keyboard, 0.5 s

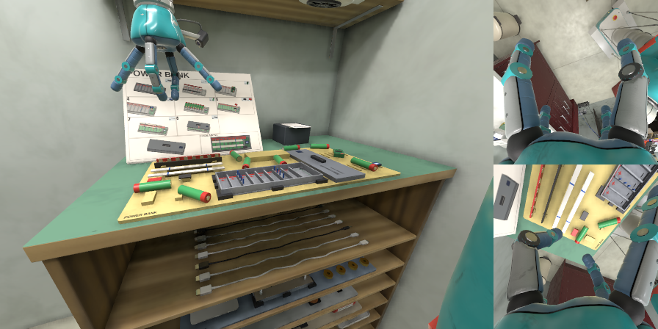R -152 -11 357, 0 100 0, 1 0 -100, 43, tips 0 -33 123, 96 0 108, 0 23 124, -96 0 108. L -422 -257 -53, 0 100 0, 75 0 66, 126, tips 0 73 123, 73 0 123, 0 -73 123, -73 0 123. Base. Head -41 21. Camera 173, 0 35 94, 100 0 0

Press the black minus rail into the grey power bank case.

R> d9 f114 w72 q14 x34 thumb 0 15 -4 index -2 0 2 middle 0 -16 -7 ring 2 0 2
